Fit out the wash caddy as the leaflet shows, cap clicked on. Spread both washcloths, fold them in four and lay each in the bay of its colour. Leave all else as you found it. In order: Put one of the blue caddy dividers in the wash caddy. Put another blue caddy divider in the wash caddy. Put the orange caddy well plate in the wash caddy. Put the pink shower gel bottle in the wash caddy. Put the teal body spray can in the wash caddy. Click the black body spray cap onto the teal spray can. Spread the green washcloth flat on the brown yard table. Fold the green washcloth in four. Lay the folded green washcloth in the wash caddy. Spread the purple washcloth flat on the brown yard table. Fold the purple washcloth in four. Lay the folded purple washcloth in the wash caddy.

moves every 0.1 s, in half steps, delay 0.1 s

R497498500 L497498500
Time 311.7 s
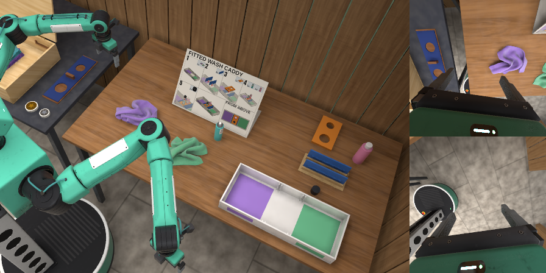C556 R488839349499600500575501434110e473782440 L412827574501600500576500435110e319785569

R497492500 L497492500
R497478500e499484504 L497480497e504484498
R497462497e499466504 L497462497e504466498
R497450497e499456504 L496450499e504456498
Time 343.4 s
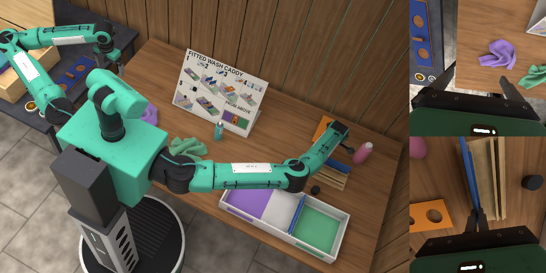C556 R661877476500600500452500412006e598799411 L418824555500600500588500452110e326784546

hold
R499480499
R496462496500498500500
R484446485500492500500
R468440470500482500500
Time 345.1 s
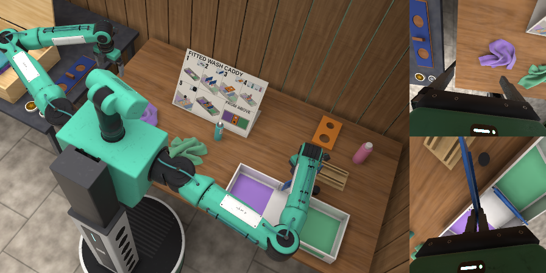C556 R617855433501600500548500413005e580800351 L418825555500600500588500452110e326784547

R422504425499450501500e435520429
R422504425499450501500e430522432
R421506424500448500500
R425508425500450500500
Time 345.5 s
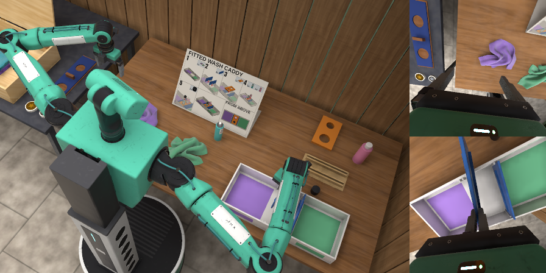C556 R601857418501600500577499436005e565806335 L418824555500600500588500452110e326784547

R447510448499466501500
R477510478499486501500
R496508496e497508500
Re499506499
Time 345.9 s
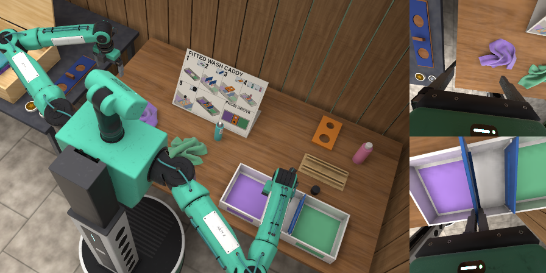C556 R592859410501600499588499453005e553807326 L418824555500600500588500452110e326784547

hold
hold
R499498499503500500500
R500502500504500498500
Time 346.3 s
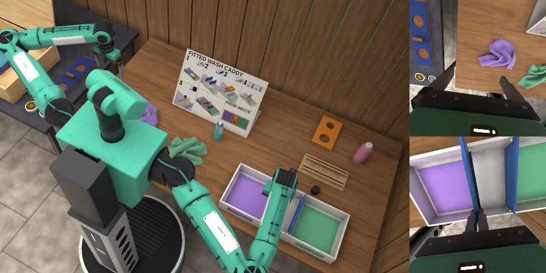C556 R592859409501600500588499453005e553808326 L418824555500600500588500452110e326784547

R501506499508500497500
R501508499510502495500
R500510497
R499510499
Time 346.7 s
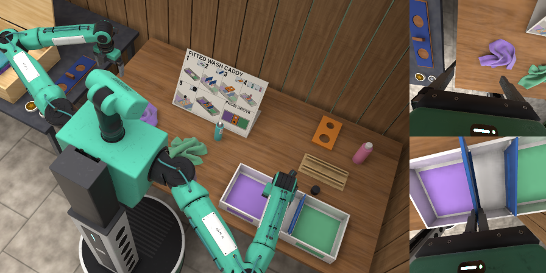C556 R592861409503600505588500452005e550809324 L418824555500600500588500452110e326784547

R497510497
R497508497
R497508497500498500500
R499508499496498502500
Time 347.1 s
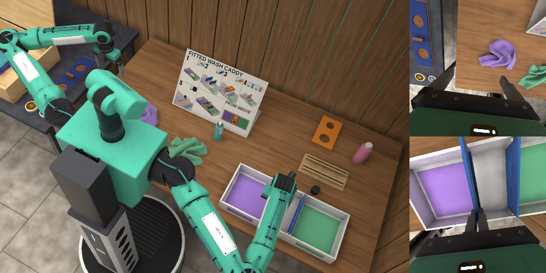C556 R592863409502600505588500452005e549808324 L418825555500600500588500452110e326784547

R500508500494500503500
hold
hold
hold
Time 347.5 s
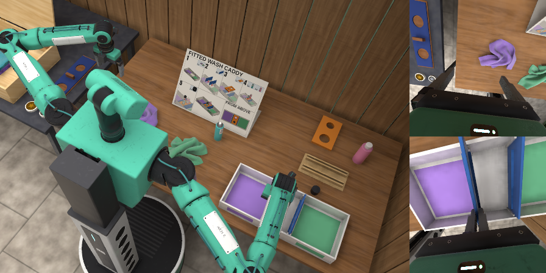C556 R592865410500600502588501452005e551807325 L418825555500600500588500452110e326784547

R500506497499500499500e503504503
R500518497e503504503
R501532499499500499500e507502507
R501544499497500500500e512498508
R501546499e513496509
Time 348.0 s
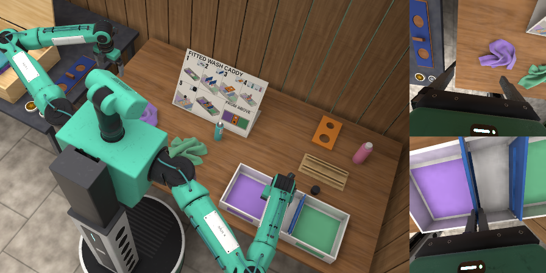C556 R592869409500600501588500452005e552808325 L418825555500600500588500452110e326784547

R501540499499500499500e510496507
R500528497e507500507
R500516497499500499521
hold
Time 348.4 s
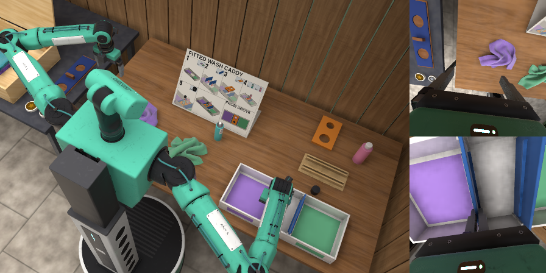C556 R592877410500600500588500452005e554808327 L418825555500600500588500452110e326784547

hold
hold
hold
hold
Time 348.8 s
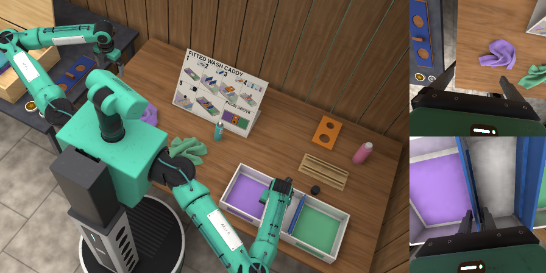C556 R592878409500600499588500452026e554807327 L418825555500600500588500452110e326784547

hold
R500480500
R501458501
R505438510500494500500e504502501
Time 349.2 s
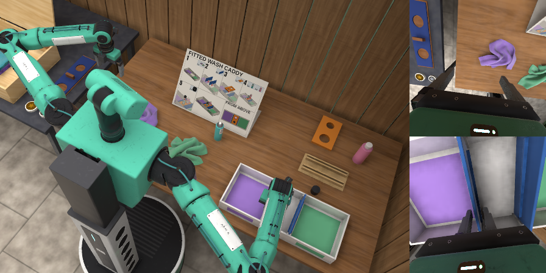C556 R592877410500600499588499452026e554807327 L418824555500600500588500452110e326784547

R512432525500486500506e523502516
R532454557500470500500e561492546
R551482583500454500505e587482570
R562500598500446500500e597476587
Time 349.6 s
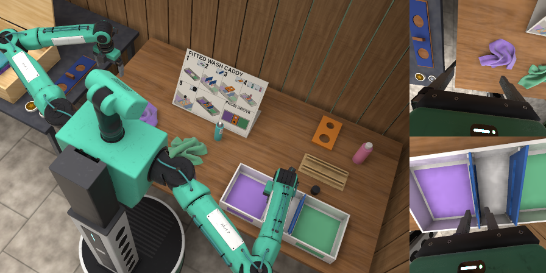C556 R596865415500600500593499462032e559807331 L417824555500600500588500452110e326784547

R559506598500446500505e587476589
R556510596501448499500
R556508596501448499505
R557510597501446499500
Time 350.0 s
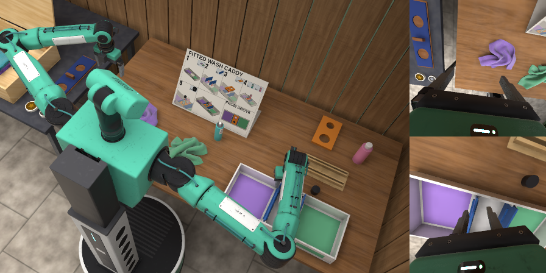C556 R609866436500600500600500500043e578802349 L418824555500600500588500452110e326784547

R559510598501446499505
R559510598501446499500
R559510598501448499505
R557510597501448499500
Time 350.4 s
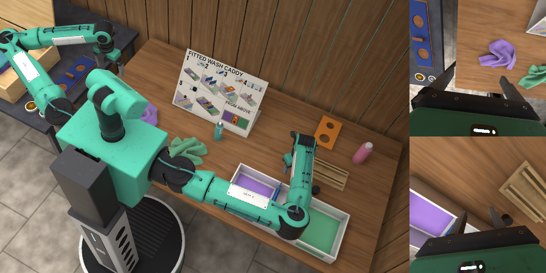C556 R621869457500600500592500539053e591796371 L418825555500600500588500452110e326784547

R557510597501446499505e528484619
R560510597501446499500
R557506591501450499500
R541506571501460499500
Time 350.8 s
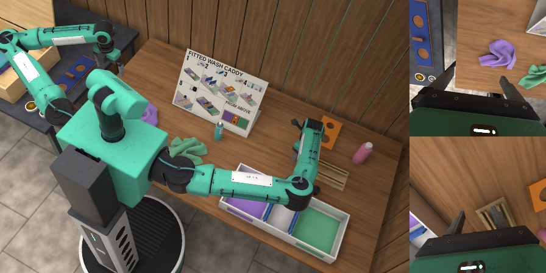C556 R634871478500600500571500571063e597793395 L418825555500600500588500452110e326784546

R529504549501472499500
R515502519
R504498504500496497500
hold
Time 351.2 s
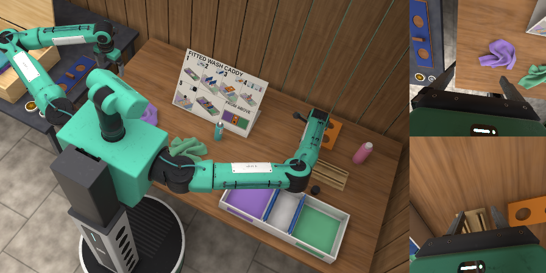C556 R641873489499600500554500584063e598795409 L418825555500600500588500452110e326784546

hold
B501500500
B507497500
B518491500
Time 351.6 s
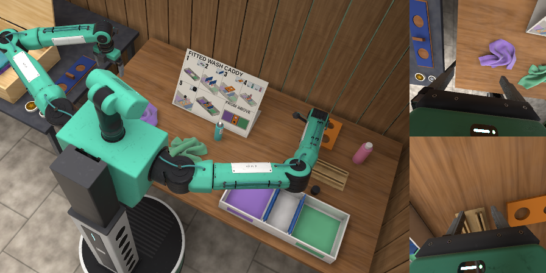C556 R641872489500600500554500584063e598794410 L418824555500600500588500452110e326784547

B531484500
B541479501
B549476501
B554474501
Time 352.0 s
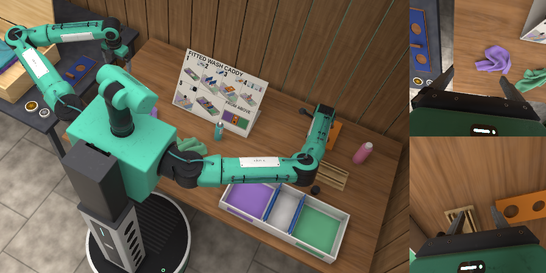C556 R651872497501600500554500584063e608795418 L428825563500600500588500452110e337784554

B553474500
B549475501
B542479501
B533484500
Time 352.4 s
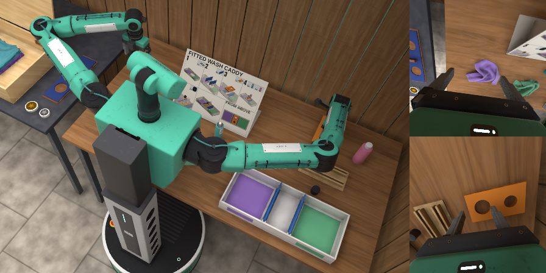C556 R671873511500600500554500584063e628794431 L448825577500600500588500452110e356784567

B521490500
hold
hold
hold
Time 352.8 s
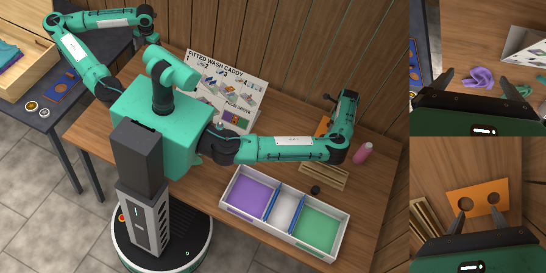C556 R680873518500600500554500584063e637794437 L457825583500600500588500452110e364784573

hold
hold
hold
hold
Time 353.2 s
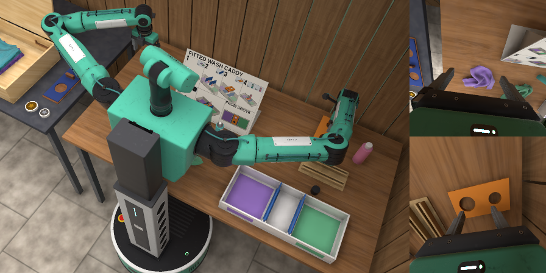C556 R680872517500600500554500584063e637795438 L456825583500600500588500452110e364784573

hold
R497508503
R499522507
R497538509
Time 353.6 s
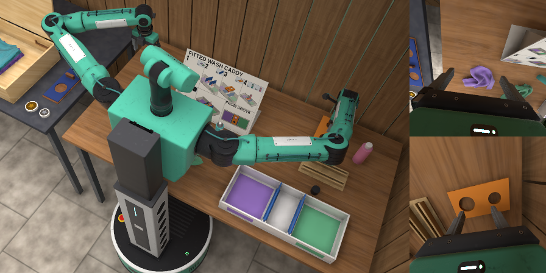C556 R680873518501600500554499584063e637795438 L456824582500600500588500452110e364784573

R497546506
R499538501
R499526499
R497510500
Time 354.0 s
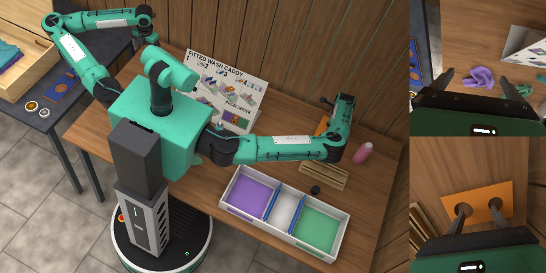C556 R680882519500600500554500584063e637798441 L456825583500600500588500452110e364784573

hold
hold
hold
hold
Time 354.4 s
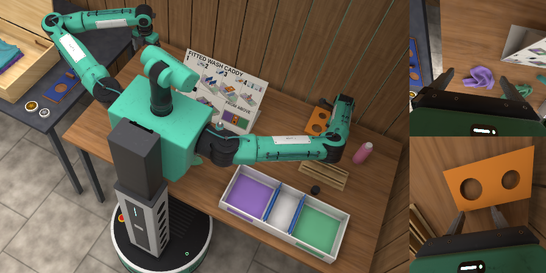C556 R680883519500600500554500584063e637799442 L456825583500600500588500452110e364784573

hold
R496498507500498500500
R491498519
R484496535500496500500
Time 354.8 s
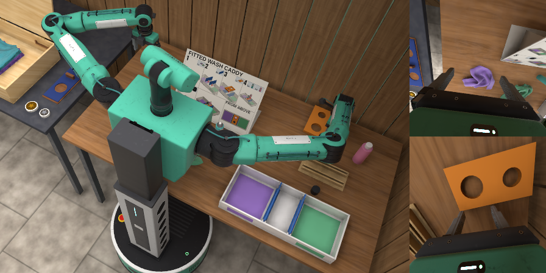C556 R679883520500600500553500585063e637799442 L456824583500600500588500452110e364784573

R480496545500494500500
R476496552500494500500e495500553
R478496550500496500500e493498554
R484496540500496500500
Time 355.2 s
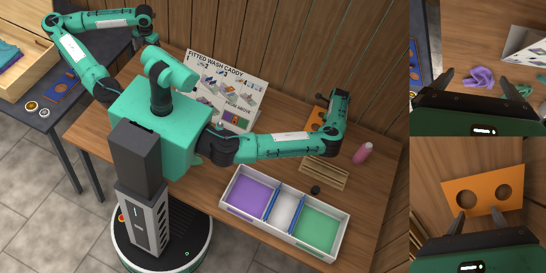C556 R676883529500600500550500587063e636799450 L456825583500600500588500452110e364784573

R487498526 L499498499
R493498510
hold
hold
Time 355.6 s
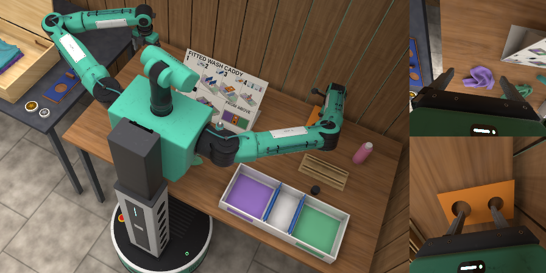C556 R673883535500600500549500587063e635799455 L456825583500600500588500452110e364784573

R499498499
hold
R497504503
R497512506500498500500
R496522507
R496530507
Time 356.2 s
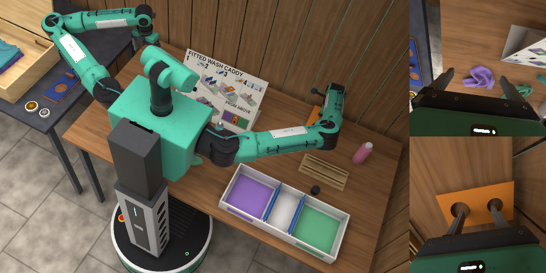C556 R673885536500600500548500588063e635800456 L456825583500600500588500452110e364784573

R497528503
R499518501
hold
R497500497
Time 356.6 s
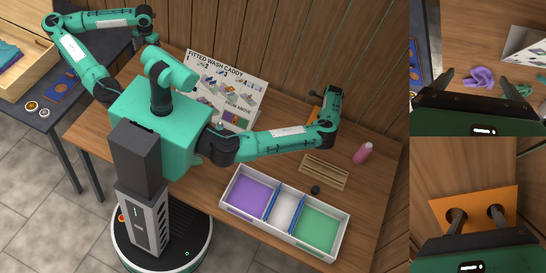C556 R673890537500600500548500588063e634803459 L456825583500600500588500452110e364784573

hold
R500498497501500499460
R500498497501500499460
R499498499500500500460
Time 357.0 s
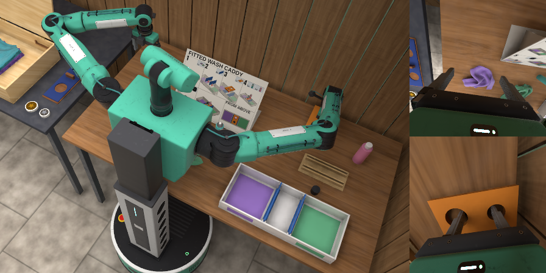C556 R673890537500600500548500588060e634803458 L456825583500600500588500452110e364784573

R499498499500500500460
R497498500501500501490
R499498499501500501490
R499498499500500500490
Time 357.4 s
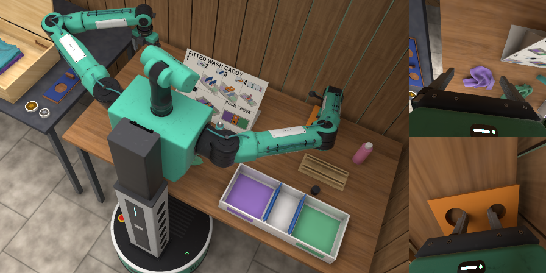C556 R673890537500600500548500588043e635803458 L456825583500600500588500452110e364784573

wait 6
R500498497
hold
hold
hold
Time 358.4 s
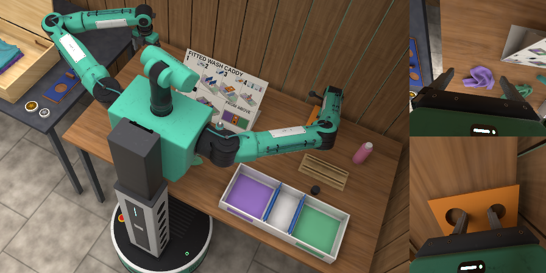C556 R673891537500600500548500588043e635803458 L456825583500600500588500452110e364784573

R499484499
R497468497
R494454492500504500500
R488448481500512500500e506472476
R479448461500528500500e510468452
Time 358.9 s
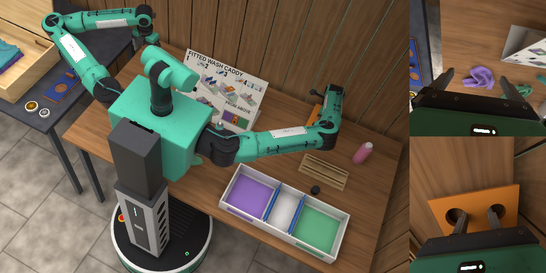C556 R673886536500600500549500587043e635801456 L456825583500600500588500452110e364784573

R471454443500540500500e507468430
R469464436500544500500
R469472439501542501500
R468480440499540501500
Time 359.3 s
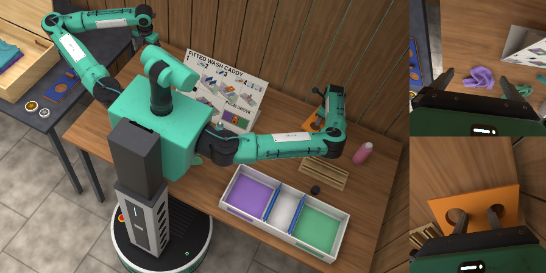C556 R668876526501600501569499572043e637795442 L456824583500600500588500452110e364784573

R468480440499542501500
R465482435499546501500
R465482432500548500500
R463484428500550500500
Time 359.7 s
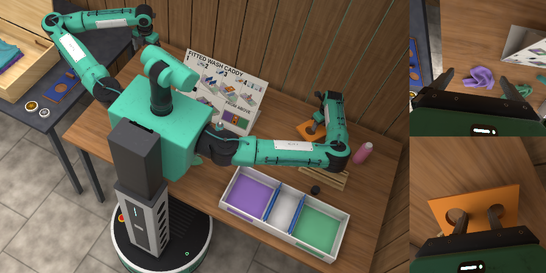C556 R661873514500600500588499547043e637794427 L456825583500600500588500452110e364784573

R463484428500550500500
R465486432499548501500
R465488438499546501500
R468488440500542500500
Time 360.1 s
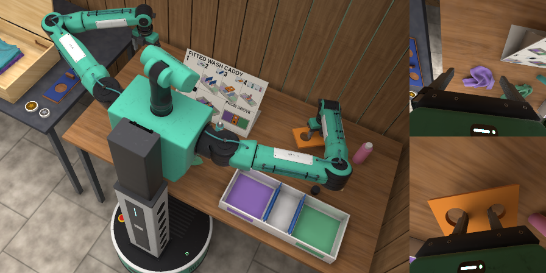C556 R654870499501600500599499513043e634795411 L456824583500600500588500452110e365784573

R468488440500542500500
R468488440500542500500
R468488440500542500500
R468488440499542501500
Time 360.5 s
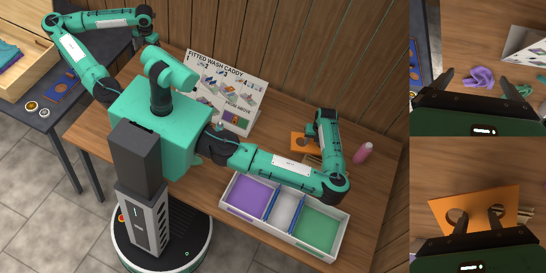C556 R648868487501600500598499482043e629797397 L456824583500600500588500452110e365784573

R468490440500542503500e470514444
R468488440500542500500e464520442
R469488439500542500500
R468488440500542500500
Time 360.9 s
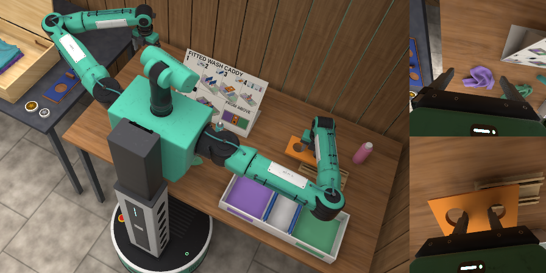C556 R641866474501600500588499453043e622800384 L456825583500600500588500452110e365784573

R467490436499544501500
R465490438499544501500e454522444
R465490435500546500500
R467492436500544500500
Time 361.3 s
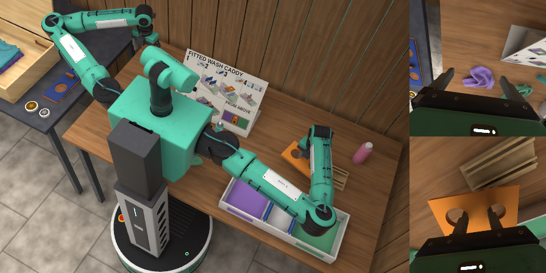C556 R635864461500600500569500427043e613804372 L456824583500600500588500452110e365784573

R465494435500544500500
R465496435500546500500
R465496435499546501500e434522447
R466498433499546501500
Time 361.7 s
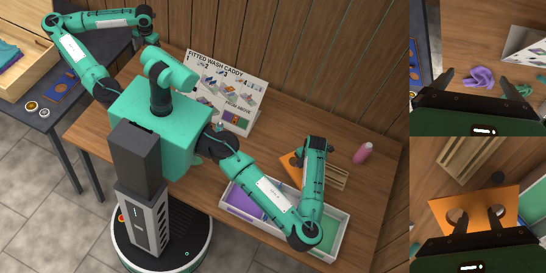C556 R628863448501600500541500409043e600807360 L456825583500600500588500452110e365784574

R465500435500546500500
R468500437500544500500e428514460
R468500440500544500500
R470502442500542500500
